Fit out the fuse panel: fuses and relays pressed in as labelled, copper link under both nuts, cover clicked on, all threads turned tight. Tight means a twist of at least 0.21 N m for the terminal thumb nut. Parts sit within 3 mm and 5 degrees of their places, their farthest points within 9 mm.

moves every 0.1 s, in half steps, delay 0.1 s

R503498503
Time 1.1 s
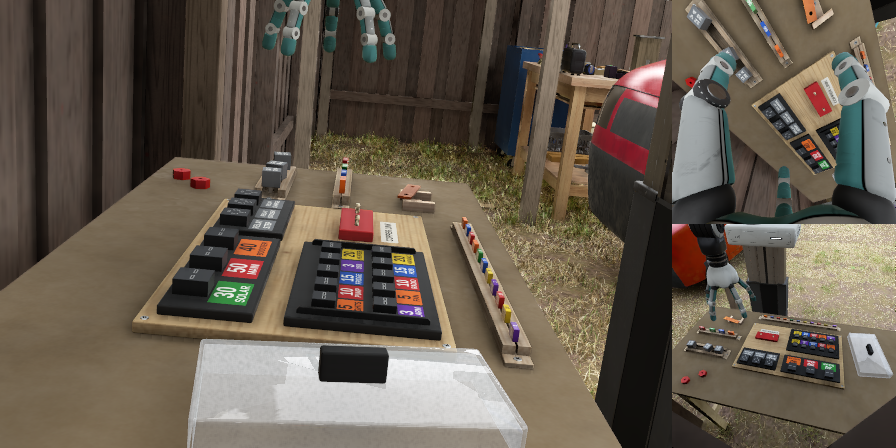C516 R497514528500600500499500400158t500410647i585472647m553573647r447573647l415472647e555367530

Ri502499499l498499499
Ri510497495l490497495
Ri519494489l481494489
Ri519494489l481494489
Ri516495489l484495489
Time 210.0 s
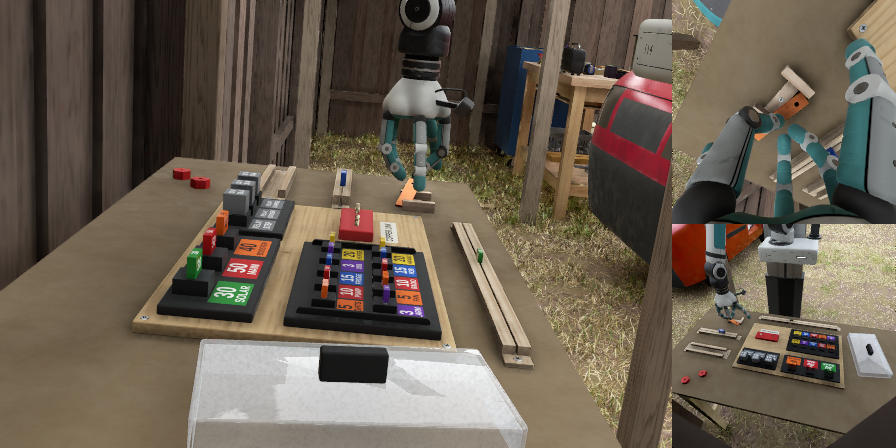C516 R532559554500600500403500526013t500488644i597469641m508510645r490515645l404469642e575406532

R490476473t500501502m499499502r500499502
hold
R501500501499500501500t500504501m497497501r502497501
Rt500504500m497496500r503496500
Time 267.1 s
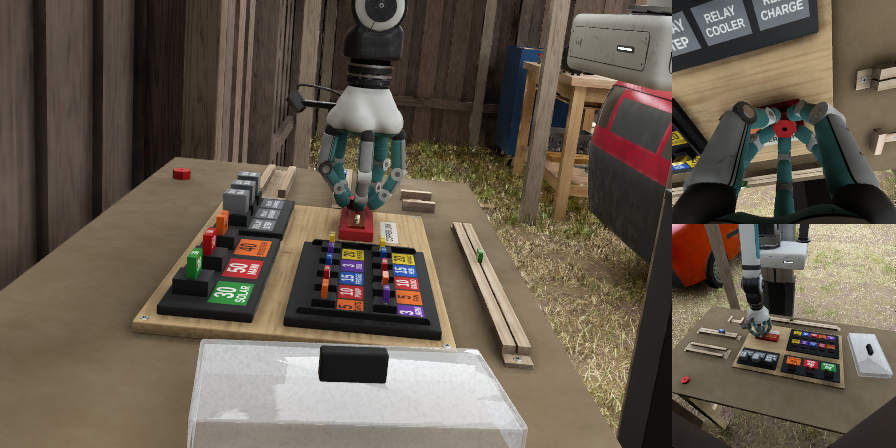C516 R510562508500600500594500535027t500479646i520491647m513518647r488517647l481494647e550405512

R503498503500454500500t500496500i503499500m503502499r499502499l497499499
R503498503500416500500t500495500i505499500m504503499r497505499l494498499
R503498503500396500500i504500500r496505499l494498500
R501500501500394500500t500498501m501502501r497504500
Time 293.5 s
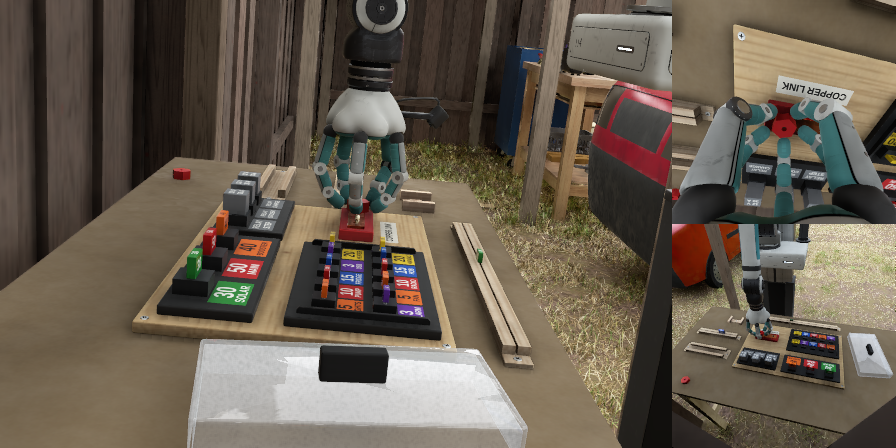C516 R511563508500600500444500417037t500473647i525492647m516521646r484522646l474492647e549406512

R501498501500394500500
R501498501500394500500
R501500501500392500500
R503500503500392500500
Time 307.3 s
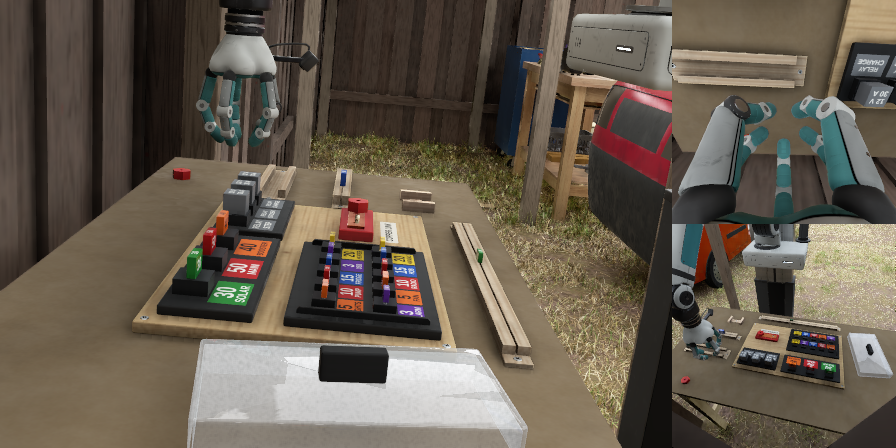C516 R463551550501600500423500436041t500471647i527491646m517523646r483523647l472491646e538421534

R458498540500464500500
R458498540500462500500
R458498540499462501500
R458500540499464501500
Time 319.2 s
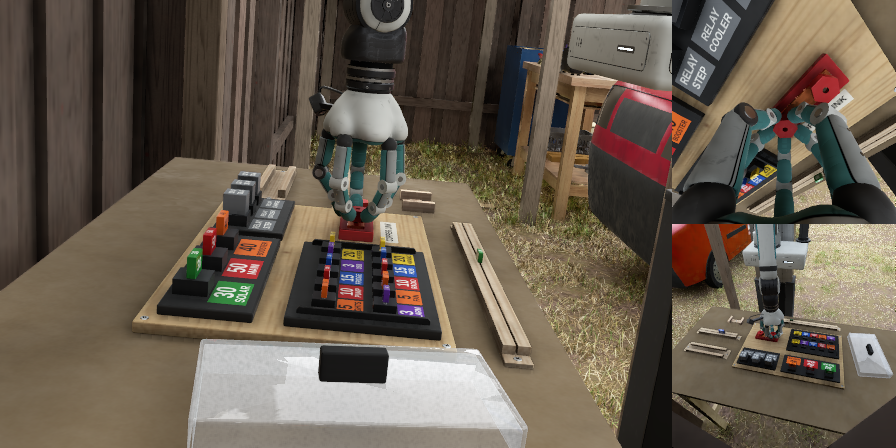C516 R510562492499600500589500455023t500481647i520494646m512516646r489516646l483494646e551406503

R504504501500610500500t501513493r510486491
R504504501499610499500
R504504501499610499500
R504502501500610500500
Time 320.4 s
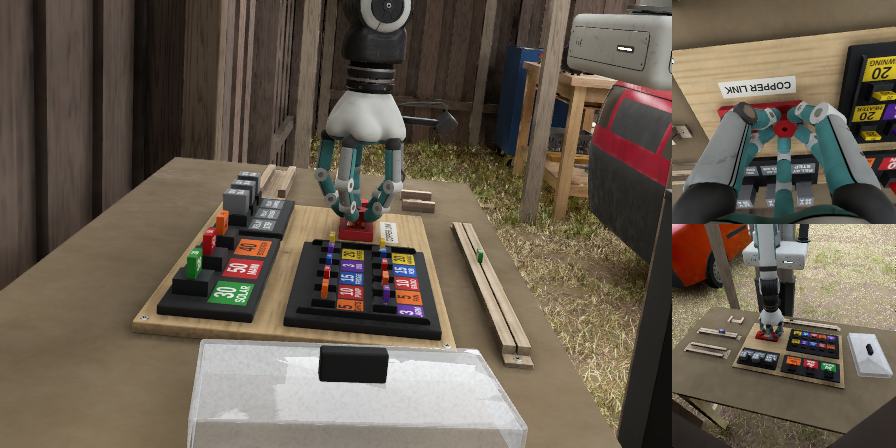C516 R510562492500600500404500472023t500480647i519493646m512515646r489515646l482494646e551407503

R500502500500610500500t501514493
R500502500499610501500t501514494
R500502500499610501500t501514494
R500502500499610501500t501514494
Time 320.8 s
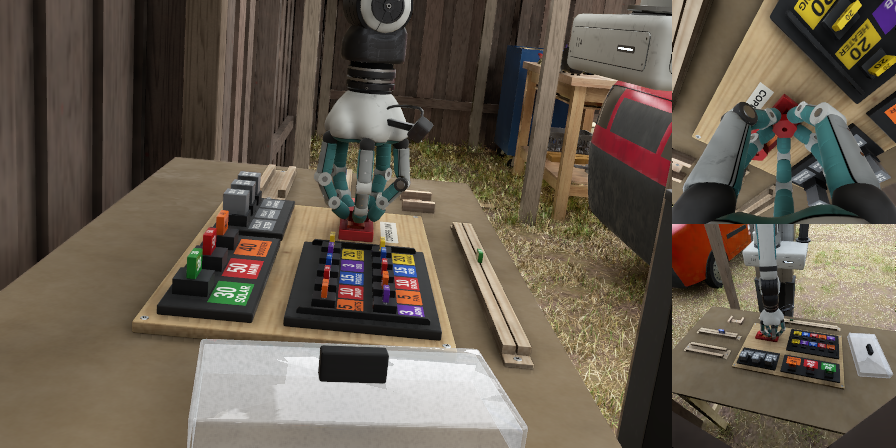C516 R510562492500600500413500549023t500480647i519494646m512516646r489515647l482494646e550407503

R500502500500610500500t501514493i480505488
R499502501500608500500t501514493
R500502503500608503500t501514493
R500502503500610503500t501514493
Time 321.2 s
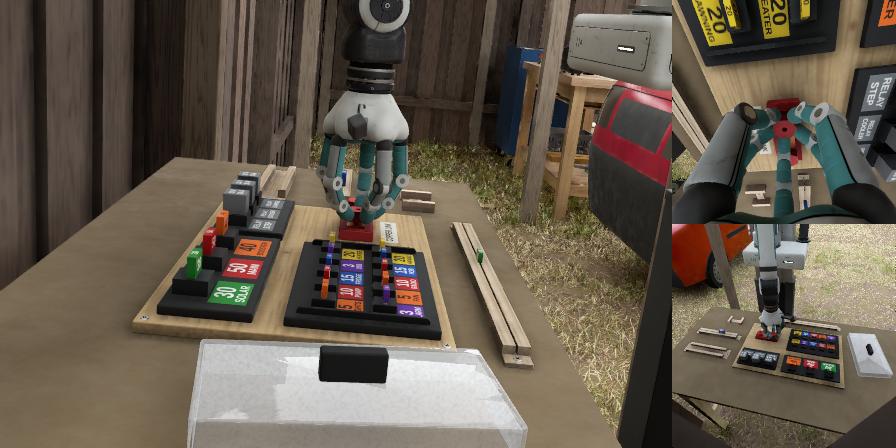C516 R510562492500600500473500596023t500480647i519494646m512516646r489515647l482494646e550407503

R500502503500610500500t501514493
R500502503500610500500t501514493
R500502503501610501500t501514493
R500502503501610501500t501514493
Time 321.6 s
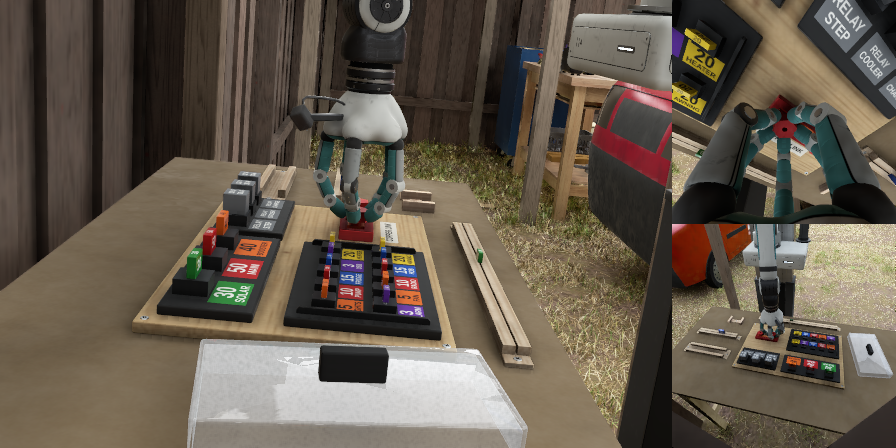C516 R510562492500600500550500587023t500480647i519494646m512516646r489515647l482494646e550407503

R501502504500610500500t501514493
R501502504500582500500t501514493
R501502504500538500500t501514493
R501502504501510501500t501514493
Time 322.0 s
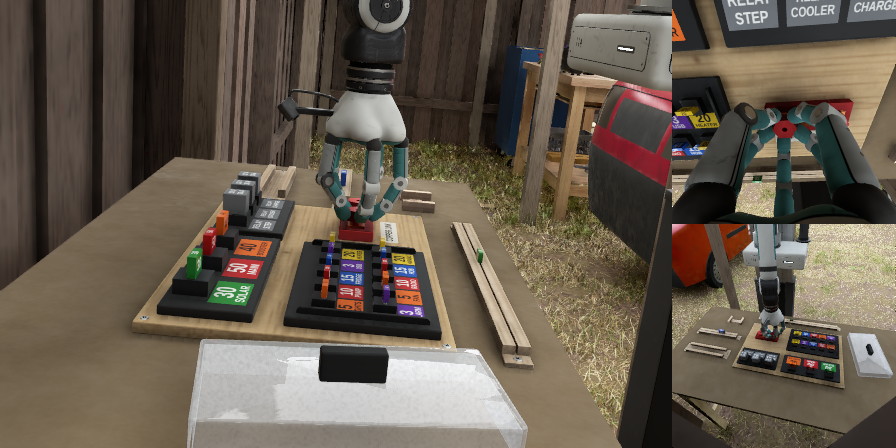C516 R510562492500600500588500547023t500480647i519494646m512516646r489515647l482494646e550407503

Rt501514493
Rt501514493
R501498501t501514493
Rt501514493
Rt501514493
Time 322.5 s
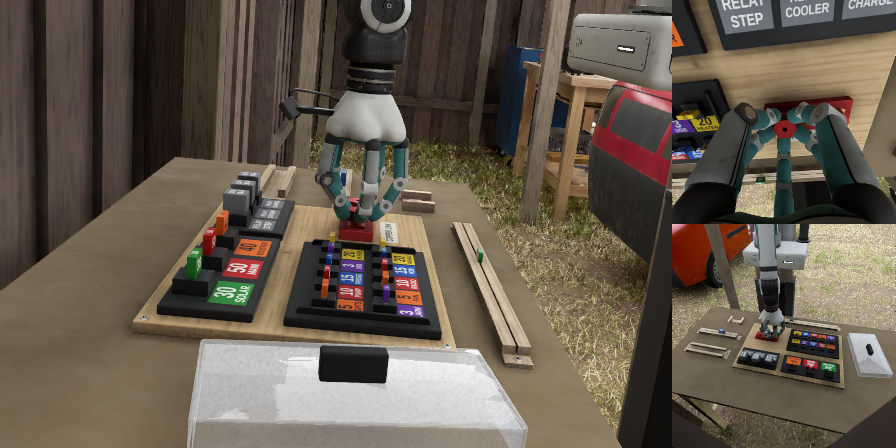C516 R510562492500600500589500546023t500480647i519494646m512516646r489515647l482494646e551407503

Rt501514493
Rt501514493
R501500504t501508496i489503494m495491495r506493496l509502495
R501502504500498500500t500501500i499500500m499499500r501499500l501500500
Rt500499500i501500500m500501500r500501500l499500500
R501502504500498500500m501500500
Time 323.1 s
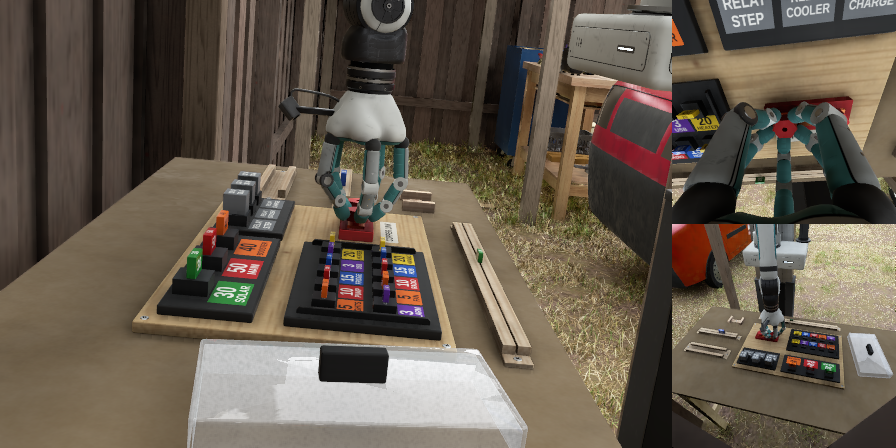C516 R510562492500600500588500547025t500479647i521494647m512517647r488516647l481494647e550407503

R501502504500498500500t500499499i501500499m501500499r500501499l500500499
R503502503500496500500m501501499r500501499l500500499
R503500503500476500500t500496500i504498500m503504500r498503500l496498500
R503498503500436500500t500494500i505498501m504505501r496506500l494498500
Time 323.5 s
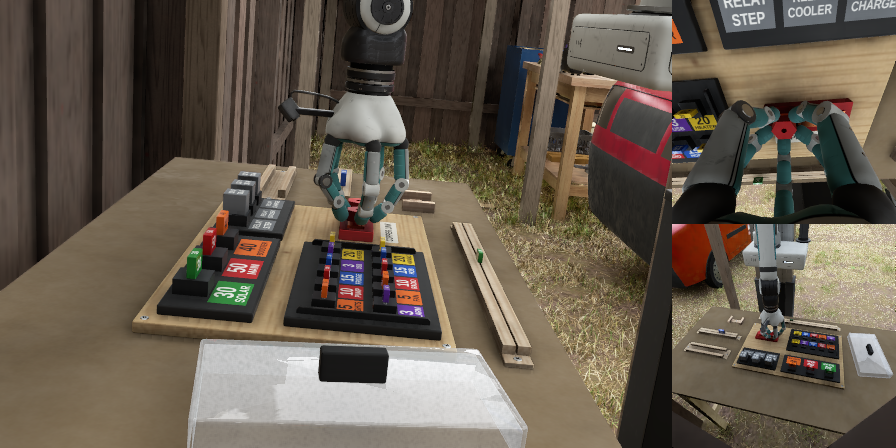C516 R510563492500600500584500554029t500477647i522494646m513518646r487518647l479493646e550407503

R503498503500406500500m503504501r497504500
R501498501500394500500t500498499m501501500l497499500
R501498501500394500500i500499500
R501498501500394500500t500501500
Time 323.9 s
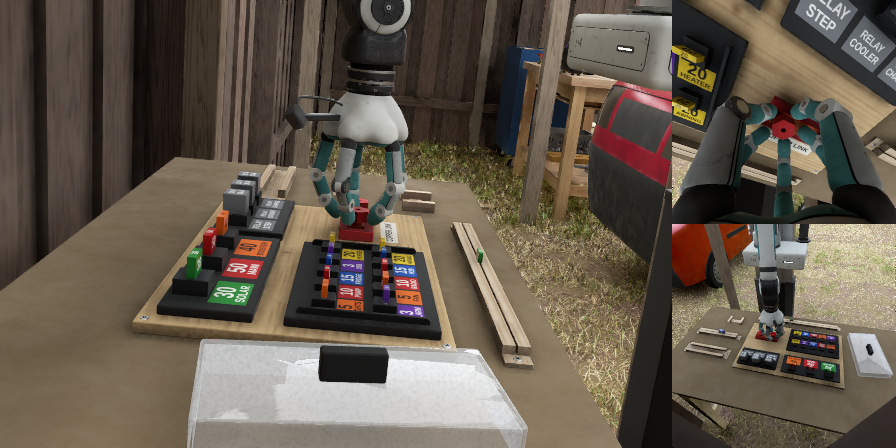C516 R510563492500600500527500596038t500473646i526492647m516521646r484522647l474492646e550407503

R503498503500392500500
R503498503500392500500
R501498501500392500500
R501498501500394500500i500501500
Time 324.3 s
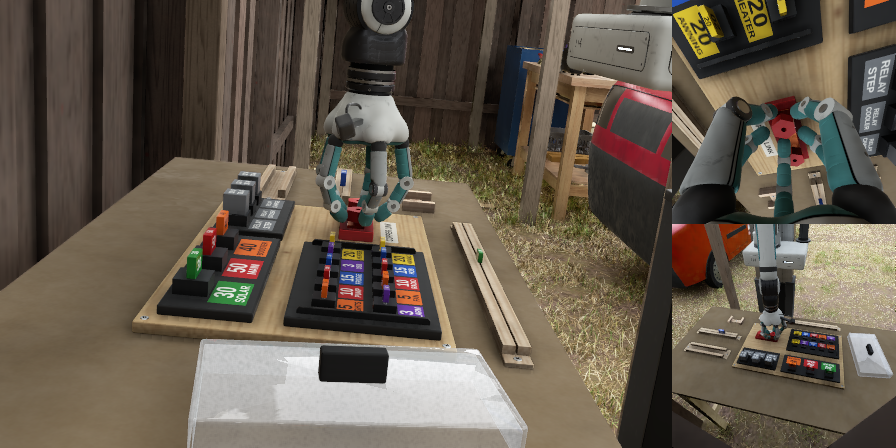C516 R510563492500600500451500587037t500473647i525491647m516521646r484522647l474492646e550407503

R501498501500394500500
R501498501500392500500
R501498501500392500500
R503498503500392500500
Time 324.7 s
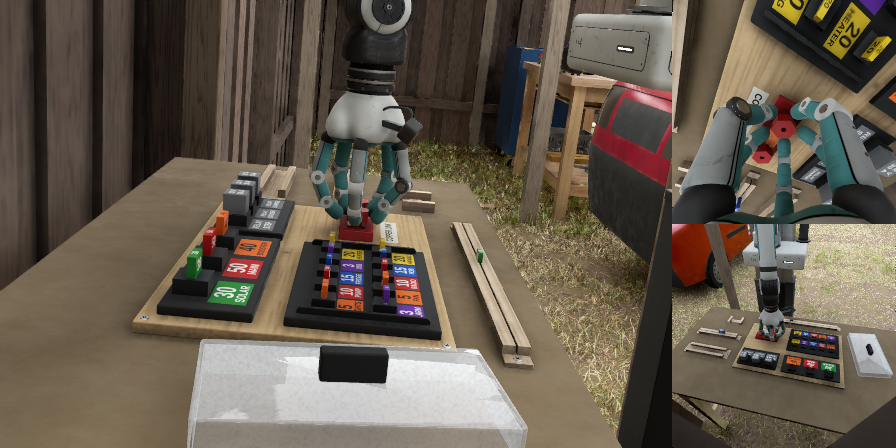C516 R510563492500600500403499526037t500473647i525492647m516521646r484522647l474492646e550407503

R503498503500394500500
R501498501500394500500
R501498501500392500500
R501498501500392500500
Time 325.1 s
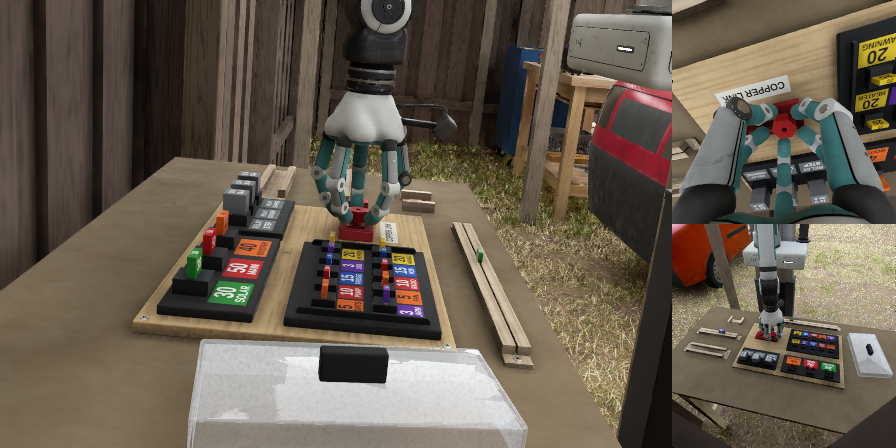C516 R510562492500600500413500450037t500473647i525492647m516521646r484522647l474492646e550407503

R503498503500394500500
R501498501500394500500
R501498501500392500500
R501498501500392500500
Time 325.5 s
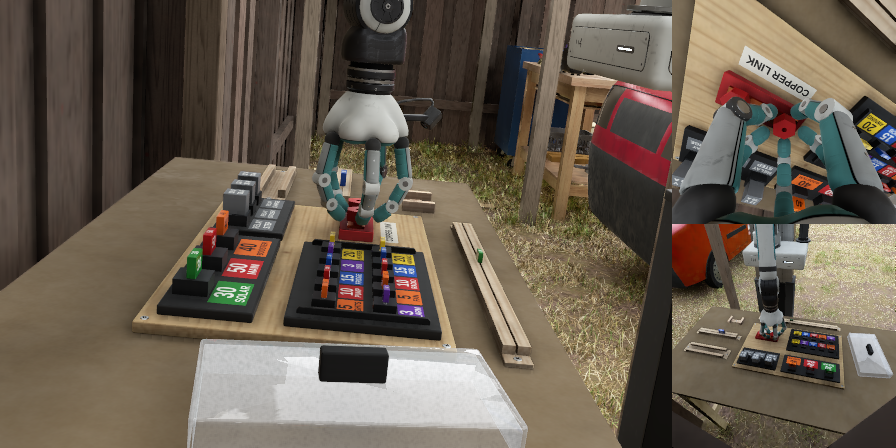C516 R510562492500600500474500403037t500473647i525492647m516521646r484522647l474492646e550407503

R503498503501392501500
R503498503501392501500
R501498501500394500500
R501498501500394500500
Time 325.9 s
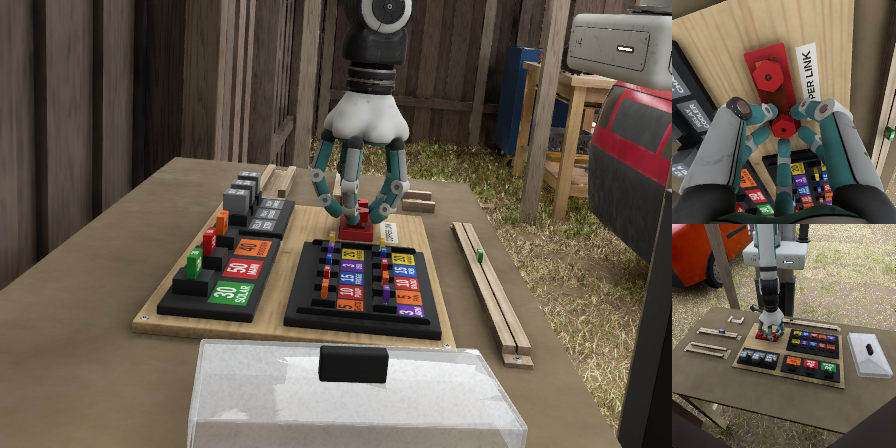C516 R510562492500600500551500414037t500473647i525492647m516521646r484522647l474492646e550407503

R501498501500392500500
R501498501500392500500
R501498501500394500500
R503498503500400500500
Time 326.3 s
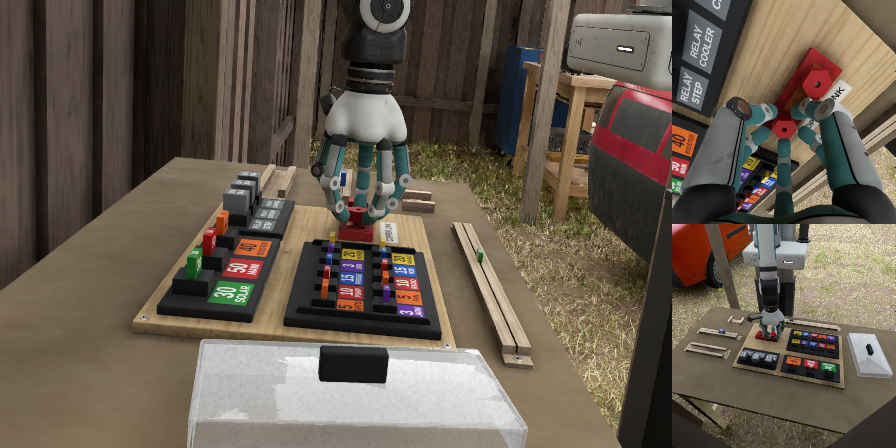C516 R510562492500600500597500475037t500473647i525492647m516521646r484522647l474492646e550407503

R503498503500436500500
R503498503500476500500
hold
hold
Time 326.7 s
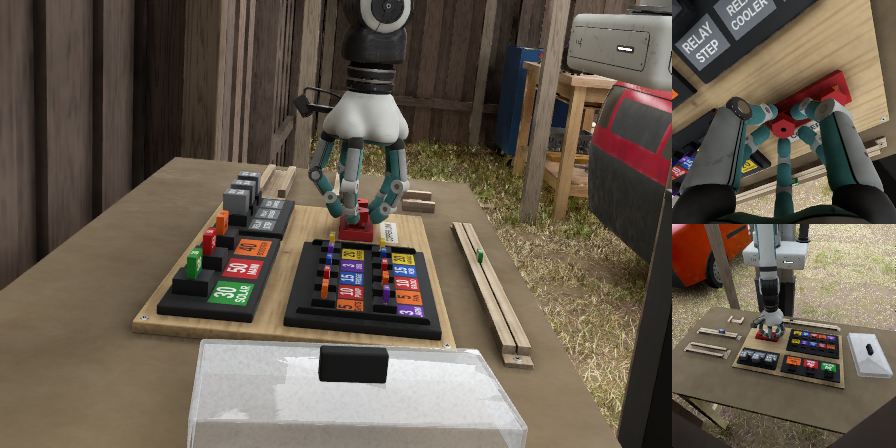C516 R510562492500600500600500504037t500473647i525492647m516521646r484522647l474492646e550407503

Rt500502500i498500500m499499500r501498500l501500500
R501498501500504500500t500505500i495501500m497497500r503496500l504501500
Rt500505500
R501500501499512501500t500505500i495502500m497497500r503496500l504501500
R501500501499548501500t500505500i495502500m498496500r503495500l504501500
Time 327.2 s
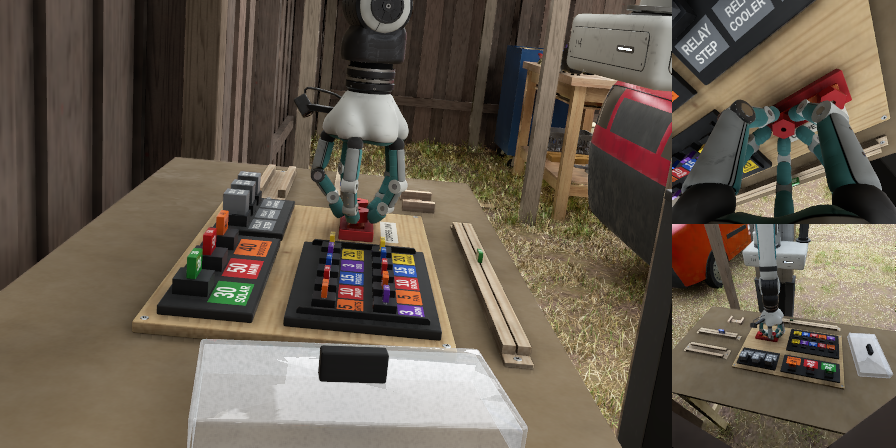C516 R510562492500600500600500499029t500478647i521493647m513519646r487519647l478493646e550407503

R501498501500586500500t500505500i495502500m498496500r500499500l504501500
R501498501500604500500t500501500i499500500m501500500l504502500
R501498501500606500500t500500499m500501499l504502500
R503498503500606500500t500502499i497501499m498499499r502498499l500501500
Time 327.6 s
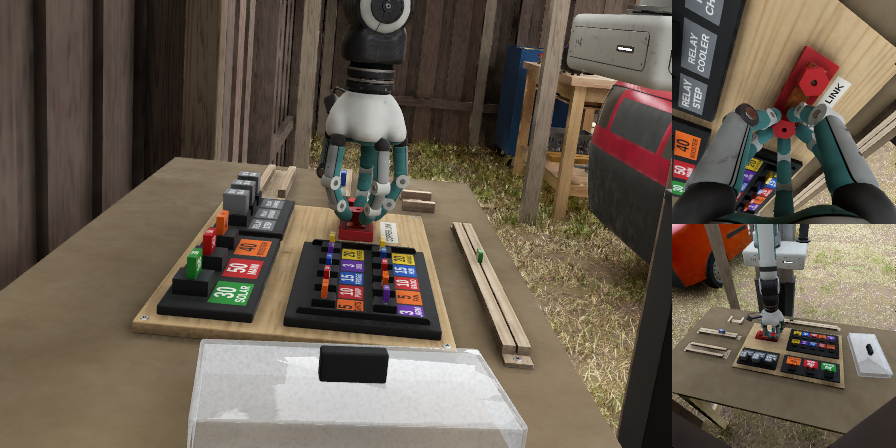C516 R510562492500600500576500436028t500480647i520493648m514518647r487518647l481494647e550407503

R503498503500608500500t500507497i491504496m493493496r506493496l506501497
R503498503500608500500t500512495i484507492m490487493r509487493l512502493
R501498501500608500500t500515492i480509488m487483489r512484489l518504489
R501498501500608500500m488483489
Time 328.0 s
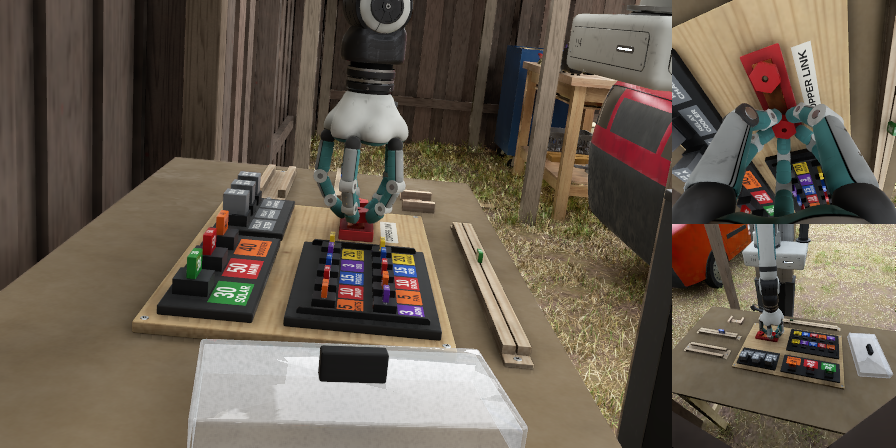C516 R510562492500600500508500400024t500482647i518493647m512517646r488516647l482495646e550407503

R501498501499608501500i482508489m489483490l517504491
R501498501499606501500
R501496501500606500500i482509489
R500498500500608500500
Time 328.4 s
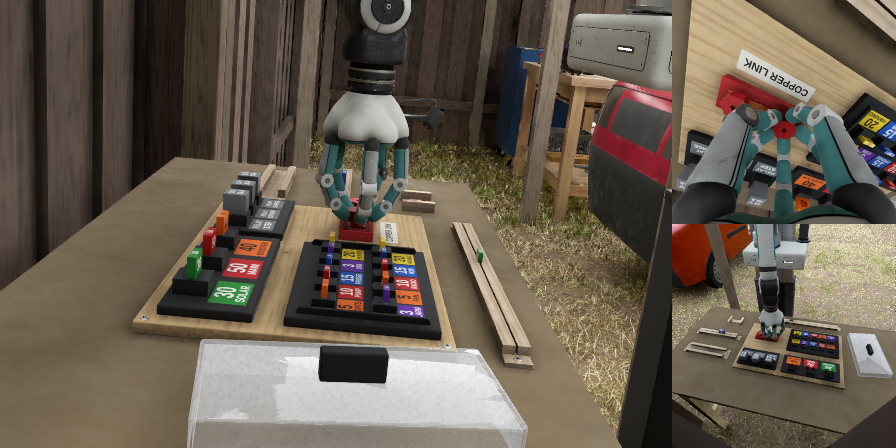C516 R510562492500600500435500424023t500482646i518493647m512517647r488516646l482495646e550407503

R500498500500608500500
R500496503500608500500
R500498503500608500500
R500498503501608501500
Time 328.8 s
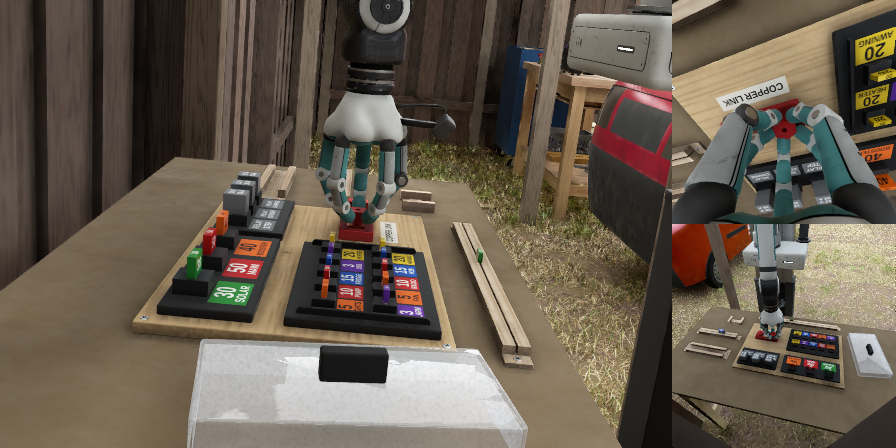C516 R510563492501600500400501493023t500482647i518493647m512517647r488516646l482495646e550407503

R500496503501608501500
R500496503499608501500
R500496503499606501500t500513493i482510488m490483489r512486490l516503490
R500496503500606500500
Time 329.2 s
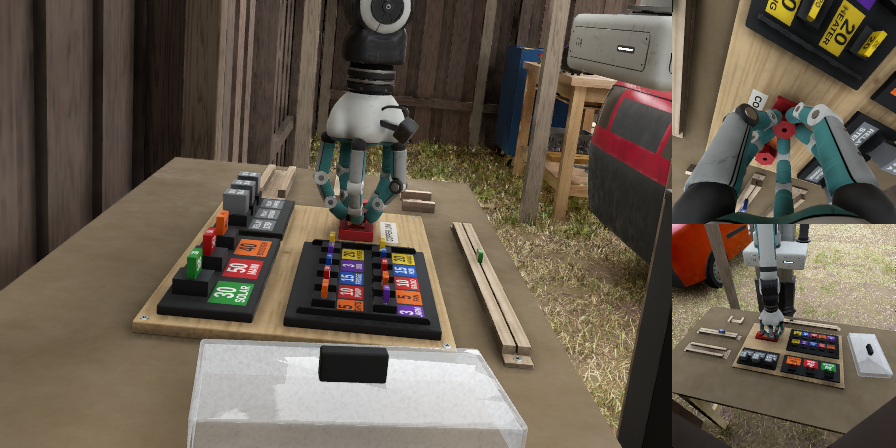C516 R510563492500600500425500566023t500482647i518493647m512517647r488516646l482494646e550407503

R500496503500608500500
R501496504500608500500
R501496504501608501500
R501496504500608500500
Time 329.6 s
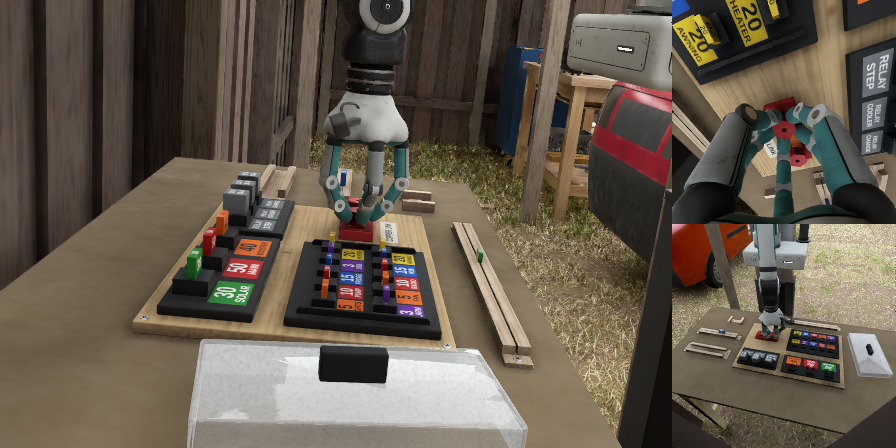C516 R510563492500600500494500600023t500482647i518493647m512517646r488515646l482494646e550407503

R501496504500608500500
R501496504500608500500i483511489m491483490
R503496503500606500500
R503496503500606500500
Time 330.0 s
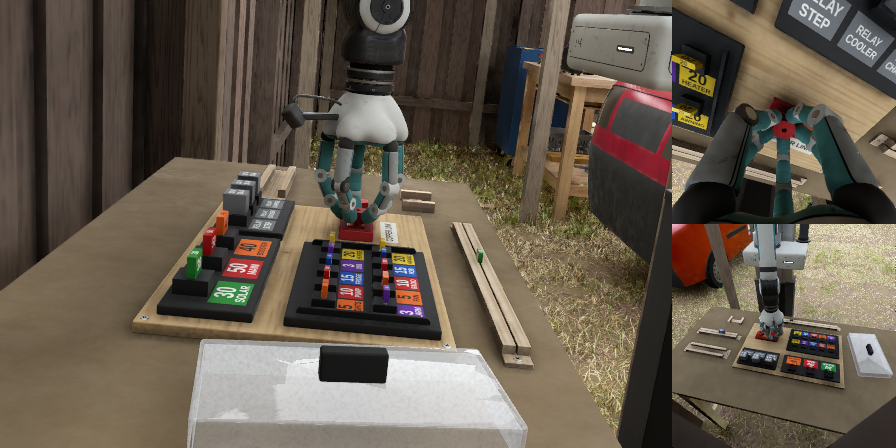C516 R510563492500600500566500575023t500482647i518493647m512517646r488515646l482494646e550407503

R503496503500580500500
R503496503500538500500
Rt500511495i485511491m493485492r511489492l514502493
Rt500510495i487510492m494486493r510490493l512501494
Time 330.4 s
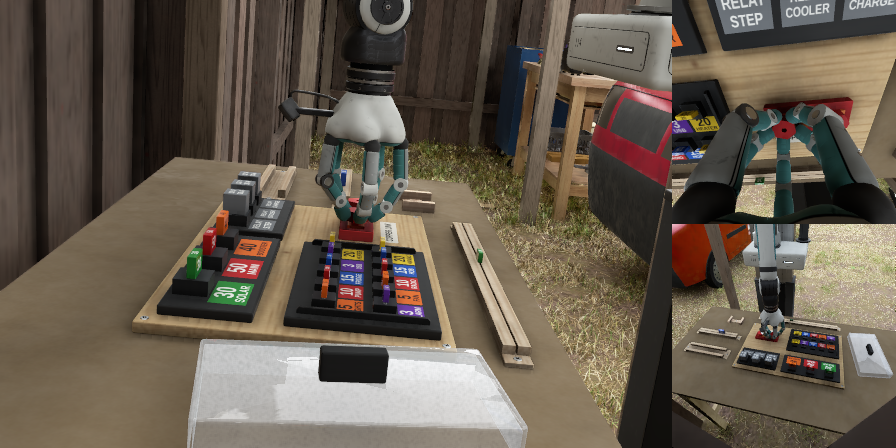C516 R510563492500600500589500546024t500482647i518493647m513517647r488516646l482494646e550407503

Rt500511495i485508491m493485492r511489492l513502493
Rt500505498i493505496m496493497r505495497l506501497
Rt500500499i499500500m499500500r500499500l500501500
R503496503500498500500t500500499i501500500m500501500r500501500l499500500
R503498503500496500500t500500499r500501500
R503498503500496500500t500500499i501500499m501500499r500501499l500500499
R503498503500496500500t500499499i501500499m501501499r500501499l499500499
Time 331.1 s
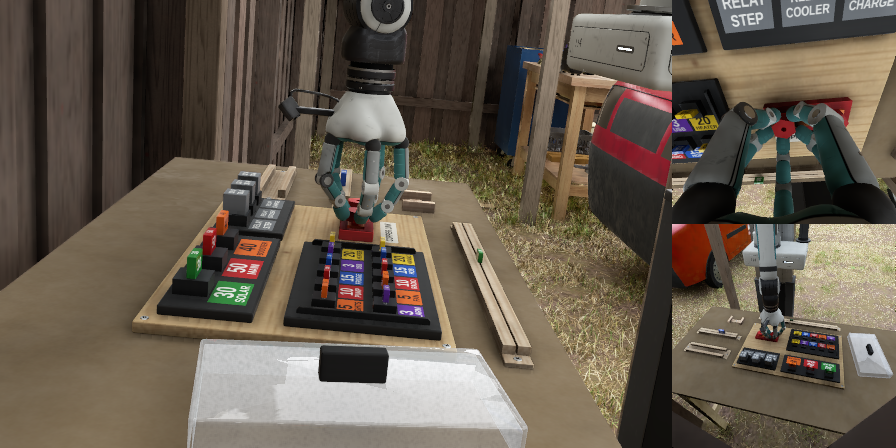C516 R510562492500600500588500548027t500480647i519492648m513518647r486517647l480493646e550407503

R503498503500468500500t500494499i506499499m504504499r497505499l495499499
R501498501500428500500t500493500i507499499m504505500r497505500l493498500
R501498501500402500500i505500500m502503501
R501498501500394500500t500498500r500502500l497499501
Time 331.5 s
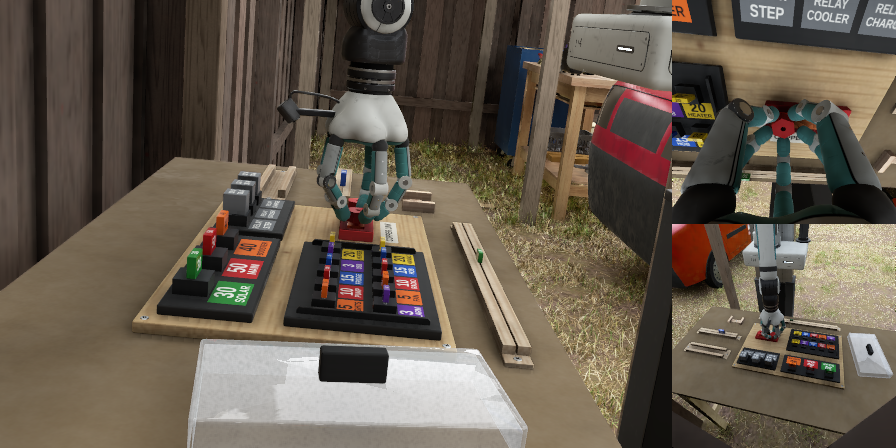C516 R510562492500600500566500575037t500474646i524491646m516522646r484521646l476492646e550407503

R501498501500392500500m499499500l500500501
R501498501500392500500t500501500r501500500
R501498501500394500500
R501498501500394500500
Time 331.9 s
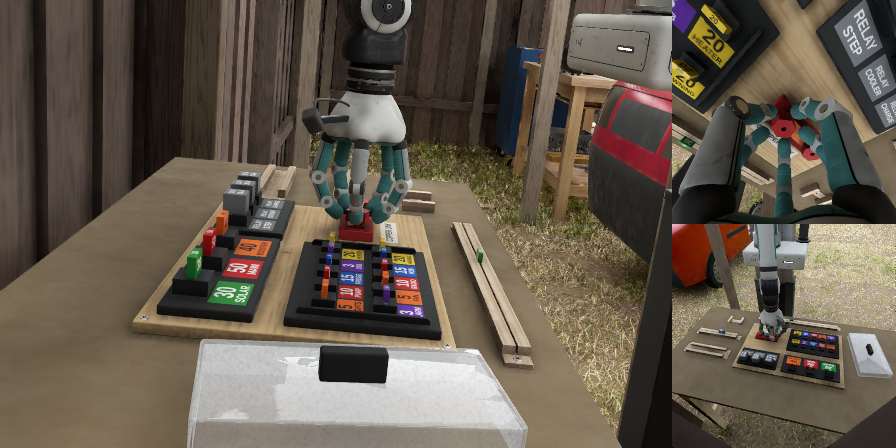C516 R510562492500600500493499600038t500473646i526492647m516522647r485522646l474492647e550407503

R503498503500392500500
R503498503500392500500
R501500501499394499500
R501500501499394499500
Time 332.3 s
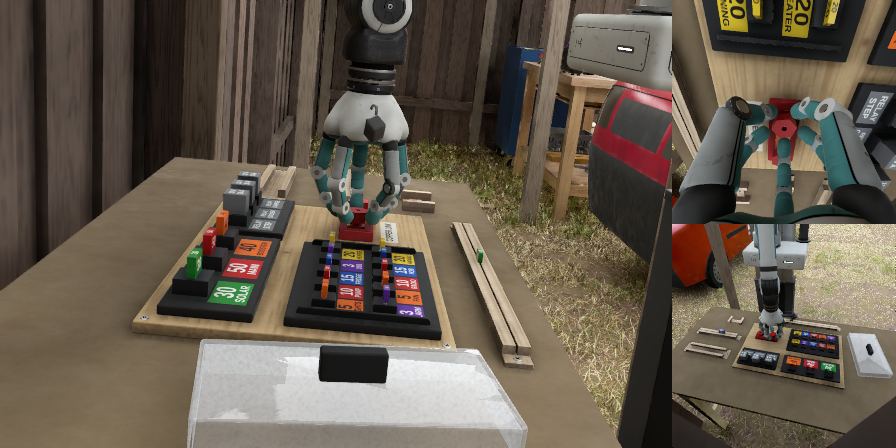C516 R510562492500600500424499566037t500473646i526492647m516522647r485522646l474492647e550407503

R500498503500392500500
R501498501500392500500
R501498501500392500500
R503498503500394500500
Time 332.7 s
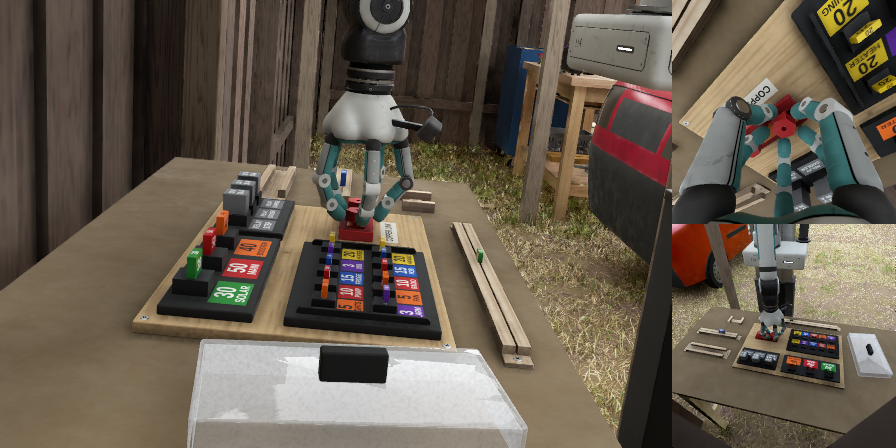C516 R510563492500600500400500493037t500473646i526492647m516522647r485522646l474492647e550407503

R503498503500394500500
R501498501500392500500
R501498501500392500500
R501498501500394500500
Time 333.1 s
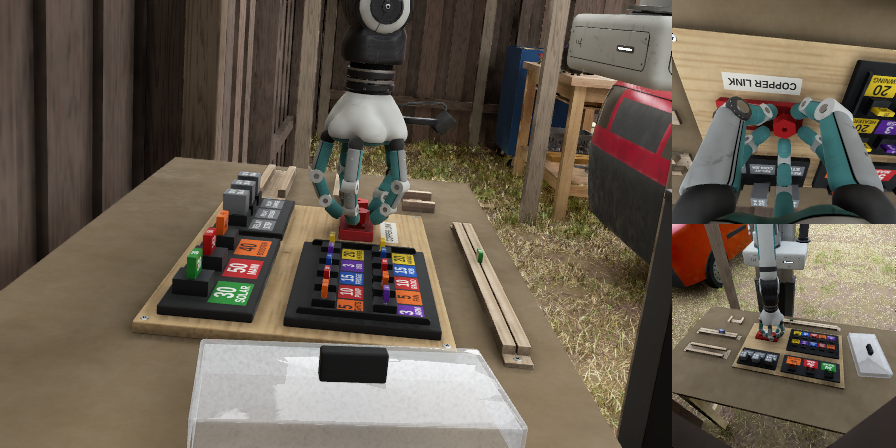C516 R510562492500600500435500424037t500473646i526492647m516522647r485522646l474492647e550407503

R503500503500394500500
R501500501500392500500
R501498501500392500500
R501498501500392500500
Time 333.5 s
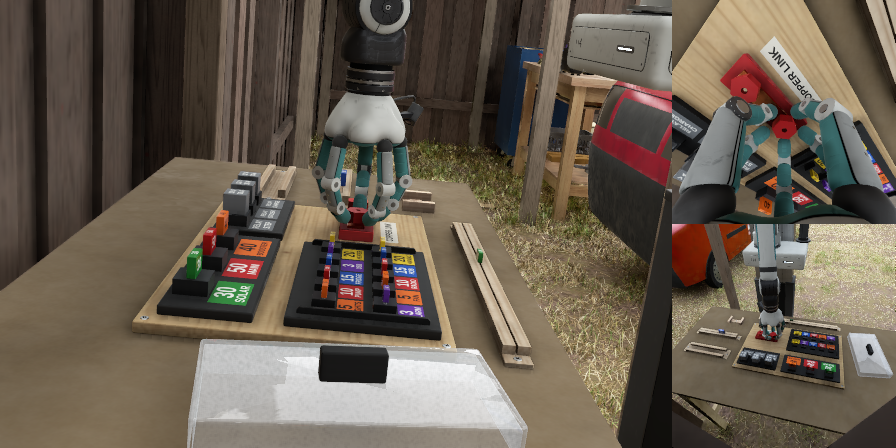C516 R510563492500600500508500400037t500473646i526492647m516522647r485522646l474492647e550407503

R503498503500394500500
R503498503499394501500
R501498501499392501500
R501498501500392500500
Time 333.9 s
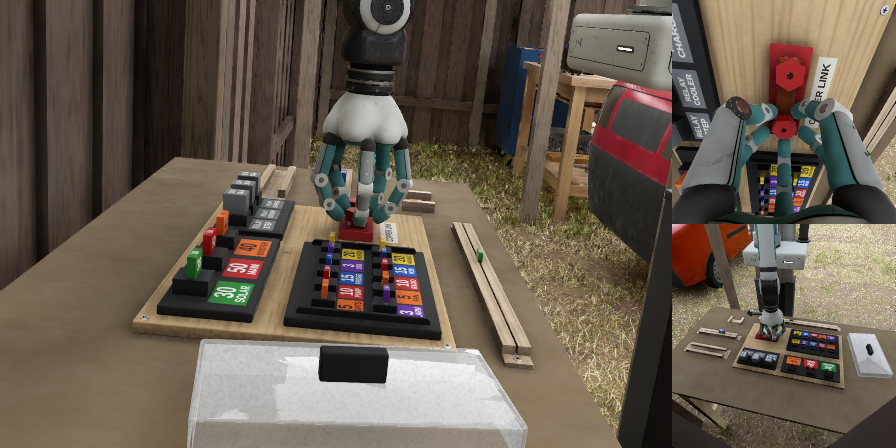C516 R510563492500600500576500435037t500473646i526492647m516522647r485522646l474492647e550407503

R501498501500394500500
R503498503500406500500
R503498503500444500500
hold
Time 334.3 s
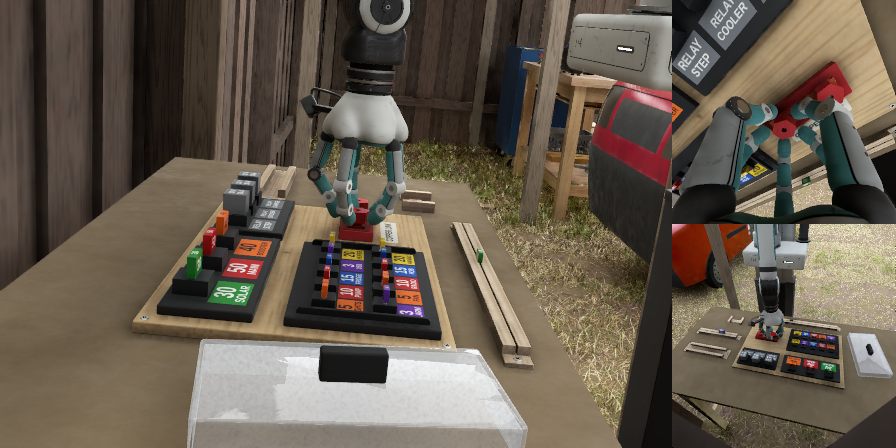C516 R510563492500600500600500501037t500473646i526492647m516522647r485522646l474492647e550407503

hold
Ri499500500l501500500
R501500501500504500500t500504500i496501500m498497500r502497500l504501500
Ri495502500m497496500r502496500l505502500
